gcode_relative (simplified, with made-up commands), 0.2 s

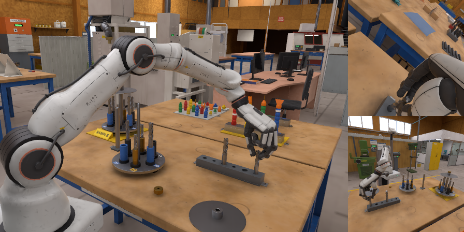R 627 -503 122, 0 0 -100, -18 -98 0, 11, tips 22 49 176, 34 81 178, 9 81 178, -14 57 94, -30 55 85. Base. Camera -402 -498 539, 91 30 -28, 32 -95 3

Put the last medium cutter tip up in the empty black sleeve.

G91 G1 X0.0 Y0.0 Z0.0 A0.0 B0.0 C0.0 S2.5
M100 (thumb) 0.1 2.6 0.0
M100 (index) 0.1 -4.2 0.1
M100 (middle) 0.0 -3.1 0.1
